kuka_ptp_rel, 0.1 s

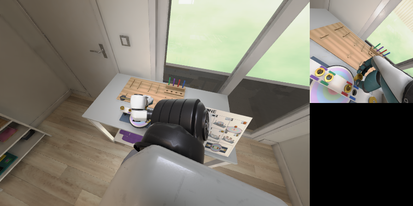R joints -27 37 130 -4 -105 100, 244 -432 946, 0 0 -100, 11 -99 0, 16, tips 14 30 124, 24 60 126, 6 61 125, -10 43 56, -22 42 51. Torso joints 455. Base. Head -67 53. Camera 18 -73 1549, 23 -55 -80, -92 -39 0

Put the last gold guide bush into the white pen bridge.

PTP_REL {A1 -0.75, A2 -2.71, A3 0.89, A4 -2.73, A5 0.39, A6 -2.11}
GRIP(0.5)
